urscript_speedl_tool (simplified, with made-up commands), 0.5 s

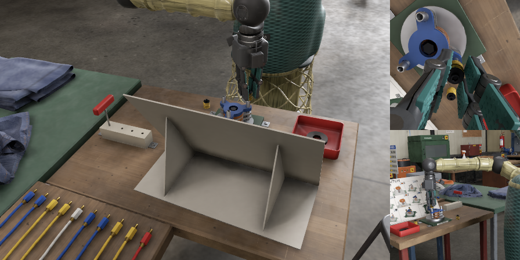R 115 525 829, 0 100 0, 96 0 29, 18. Camera 658, -4 62 78, 100 7 0

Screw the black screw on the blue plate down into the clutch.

speedl(in_tool([0.000, -0.001, 0.035, 0.00, 0.00, 0.00]), a=5)
rq_move(254)
